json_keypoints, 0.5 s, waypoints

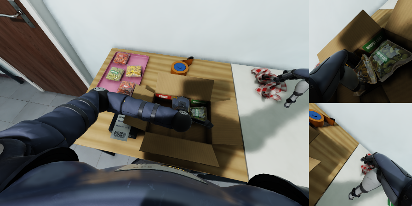R 449 -449 218, 0 0 -100, 100 0 0, 96, tips 15 -12 123, 21 106 124, 4 106 125, -13 107 122, -28 104 102. L 414 -96 38, 17 -2 -98, -98 13 -17, 63, tips 15 -6 124, 21 -85 125, 4 -85 126, -12 -79 122, -27 -81 109. Base. Head 7 60. Camera 116 8 607, 50 6 -87, 12 -99 0
{"right": {"points": [449.5, -448.8, 337.8, 391.5, -448.7, 217.8, 507.5, -448.7, 217.7], "thumb": [14.9, -12.0, 123.1], "index": [21.1, 105.6, 124.2], "middle": [3.9, 106.3, 125.3], "ring": [-12.5, 106.7, 121.6], "little": [-28.2, 104.3, 102.2]}, "left": {"points": [393.2, -93.3, 156.5, 373.2, -90.7, 31.1, 454.7, -101.6, 45.6], "thumb": [15.2, -6.5, 124.3], "index": [20.6, -85.3, 125.3], "middle": [4.1, -84.6, 125.5], "ring": [-12.4, -79.3, 122.0], "little": [-27.2, -81.1, 108.9]}, "base": [0.0, 0.0, 0.000], "head": [0.121, 1.049]}

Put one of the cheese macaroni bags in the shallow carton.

{"right": {"points": [449.7, -448.8, 337.7, 391.7, -448.8, 217.7, 507.7, -448.8, 217.7]}, "left": {"points": [388.7, -92.7, 179.7, 358.7, -88.9, 52.6, 459.8, -102.3, 70.5], "thumb": [15.2, 3.8, 124.3], "index": [20.6, -97.5, 125.3], "middle": [4.1, -96.7, 125.5], "ring": [-12.4, -97.2, 122.0], "little": [-27.3, -96.6, 106.0]}, "base": [0.1, 0.0, 0.000]}
